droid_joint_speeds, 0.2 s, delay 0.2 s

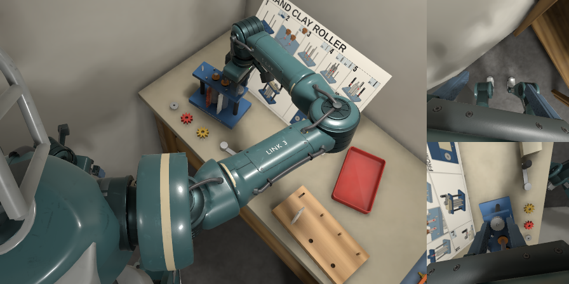R joints 91 67 -101 93 -90 80 158, 461 -397 163, 0 0 -100, -74 68 0, 34. L joints -1 9 -41 122 0 -106 30, 295 62 21, 17 -3 -99, -21 -98 -1, 110. Torso joints 412. Base. Camera -110 -255 981, 44 -6 -89, -8 -100 3

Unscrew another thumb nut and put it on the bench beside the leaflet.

[0.00, -0.01, 0.00, -0.01, 0.00, 0.00, 0.00, 0.79, 0.00, 0.00, 0.00, 0.00, 0.00, 0.00, 0.00, 0.00, 0.000, 0.000, 0.000, 0.00]
